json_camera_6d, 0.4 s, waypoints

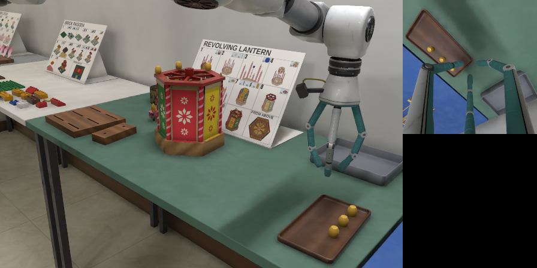R 276 70 825, -1 93 36, 40 -33 86, 38, tips 0 -25 199, 22 13 200, -22 13 200. Base. Camera 448, 1 -93 -36
{"arm": {"position": [0.276, 0.070, 0.825], "rotation": [-0.917, -0.157, 0.366, 0.398, -0.329, 0.856], "gripper": 0.038, "thumb": [0.000, -0.025, 0.199], "index": [0.022, 0.013, 0.200], "middle": [-0.022, 0.013, 0.200]}, "base": [0.000, 0.000, 0.000]}

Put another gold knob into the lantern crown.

{"arm": {"position": [0.315, 0.128, 0.784], "rotation": [-0.945, -0.125, 0.303, 0.328, -0.341, 0.881], "gripper": 0.038, "thumb": [0.000, -0.025, 0.199], "index": [0.022, 0.013, 0.200], "middle": [-0.022, 0.013, 0.200]}, "base": [0.000, 0.000, 0.000]}
